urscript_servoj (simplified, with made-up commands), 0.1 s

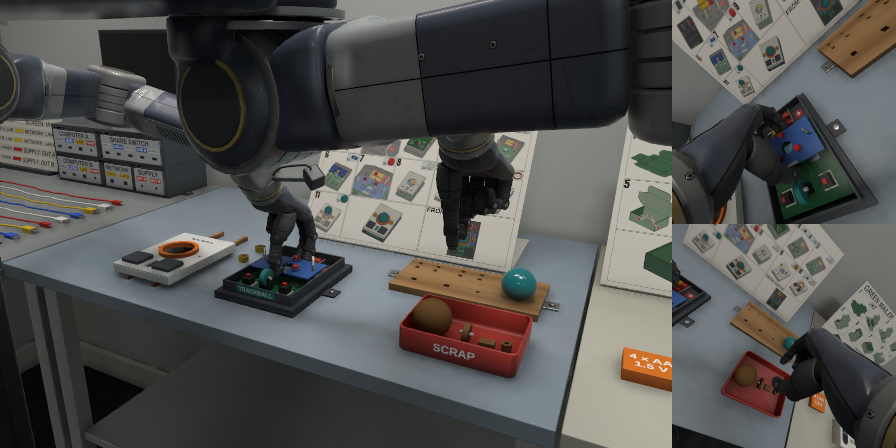R joints 97 100 -87 133 74 -57 45, 370 -294 153, 0 0 -100, 100 0 0, 12, tips 15 28 124, 15 66 126, 6 44 74, -10 40 66, -21 39 59. L joints 13 80 -102 106 43 -88 98, 425 -7 38, -5 4 -100, -100 -1 5, 66, tips 14 -6 124, 24 -87 125, 7 -86 125, -10 -43 56, -22 -42 51. Torso joints 519. Base. Camera -270 -466 382, 83 45 -32, 48 -88 0
right: servoj([1.6883, 1.7386, -1.5214, 2.3242, 1.2882, -0.9915, 0.7861])
right: rq_move(222)
right: set_thumb([0.015, 0.028, 0.124])
right: set_index([0.015, 0.066, 0.126])
right: set_middle([0.006, 0.044, 0.074])
right: set_ring([-0.010, 0.040, 0.066])
right: set_little([-0.021, 0.039, 0.059])
left: servoj([0.2221, 1.4010, -1.7791, 1.8445, 0.7544, -1.5280, 1.7079])
left: rq_move(80)
left: set_thumb([0.014, -0.006, 0.124])
left: set_index([0.024, -0.087, 0.125])
left: set_middle([0.007, -0.086, 0.125])
left: set_ring([-0.010, -0.043, 0.056])
left: set_little([-0.022, -0.042, 0.051])
set_torso([0.519])
set_base([0.000, 0.000, 0.0000])

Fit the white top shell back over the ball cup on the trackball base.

right: rq_move(223)
right: set_thumb([0.015, 0.027, 0.124])
right: set_middle([0.006, 0.043, 0.074])
left: rq_move(76)
left: set_thumb([0.015, -0.005, 0.124])
left: set_index([0.024, -0.088, 0.125])
left: set_middle([0.007, -0.088, 0.125])
left: set_ring([-0.010, -0.042, 0.059])
left: set_little([-0.021, -0.040, 0.055])
set_base([0.000, 0.000, 0.0001])
